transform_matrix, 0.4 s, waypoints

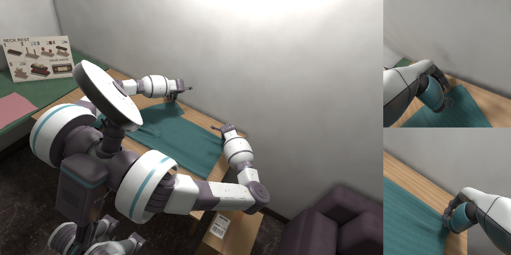R 843 -255 825, 4 0 -100, 100 1 4, 0, tips 22 56 150, 31 67 154, 6 66 153. L 953 244 832, 0 1 -100, -57 -82 -1, 28, tips 21 -34 153, 30 -82 155, 6 -82 155. Base. Camera -288 -416 2027, 65 24 -72, 48 -86 15
right matrix: -0.011 0.999 0.045 0.843 1.000 0.011 0.004 -0.255 0.003 0.045 -0.999 0.825; gripper: 0.000; thumb: 0.022 0.056 0.150; index: 0.031 0.067 0.154; middle: 0.006 0.066 0.153
left matrix: 0.824 -0.567 0.003 0.953 -0.567 -0.824 0.005 0.244 0.000 -0.006 -1.000 0.832; gripper: 0.028; thumb: 0.021 -0.034 0.153; index: 0.030 -0.082 0.155; middle: 0.006 -0.082 0.155
base: 0.000 0.000 0.000

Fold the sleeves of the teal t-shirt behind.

right matrix: -0.011 0.999 0.032 0.843 1.000 0.011 0.005 -0.255 0.005 0.032 -0.999 0.824; thumb: 0.024 0.074 0.142; index: 0.029 0.053 0.147; middle: 0.006 0.060 0.150
left matrix: 0.845 -0.534 0.003 0.956 -0.534 -0.845 0.003 0.244 0.001 -0.004 -1.000 0.822; gripper: 0.048; thumb: 0.021 -0.023 0.153; index: 0.030 -0.094 0.155; middle: 0.006 -0.093 0.155
base: -0.001 0.000 0.000
